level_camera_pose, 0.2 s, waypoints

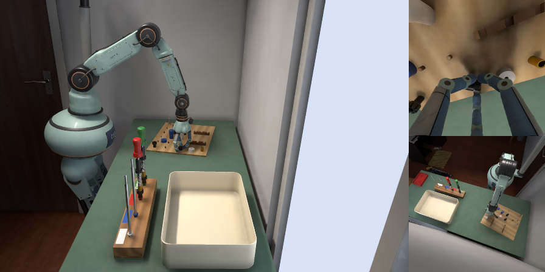R -95 749 1525, 0 100 0, 51 0 -86, 26, tips 0 -10 146, 9 5 147, -37 21 147. Base. Camera 776, 1 41 91, 100 -3 0
R476687631500600500551500414026t500500500i500500500m500500500 B500500500

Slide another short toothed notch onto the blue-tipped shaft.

R476687631500600500551500414025i501500500m503498500
